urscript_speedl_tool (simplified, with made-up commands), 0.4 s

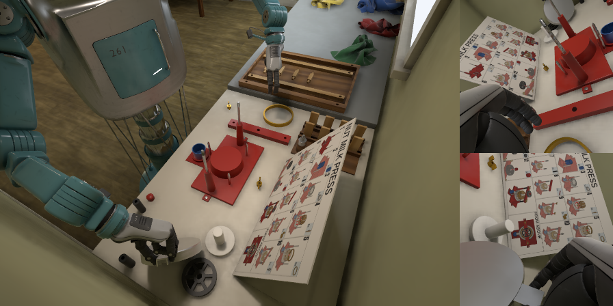R -181 551 153, 6 92 -39, 99 0 15, 10, tips 15 28 124, 16 63 125, 7 45 63. L 118 551 766, 0 100 0, -4 0 100, 61, tips 15 -9 125, 21 -84 125, 4 -84 125. Base. Camera 1482, -5 78 63, 100 6 0

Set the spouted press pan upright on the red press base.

right: speedl(in_tool([0.020, 0.001, -0.022, 0.00, 0.00, 0.00]), a=5)
right: rq_move(255)
right: set_thumb([0.000, 0.000, 0.000])
right: set_index([0.000, 0.000, 0.000])
right: set_middle([0.000, 0.000, 0.000])
left: speedl(in_tool([0.000, 0.000, 0.000, 0.00, 0.00, 0.00]), a=5)
left: rq_move(92)
left: set_thumb([0.000, 0.000, 0.000])
left: set_index([0.000, 0.000, 0.000])
left: set_middle([0.000, 0.000, 0.000])
set_base([0.000, 0.000, 0.000])
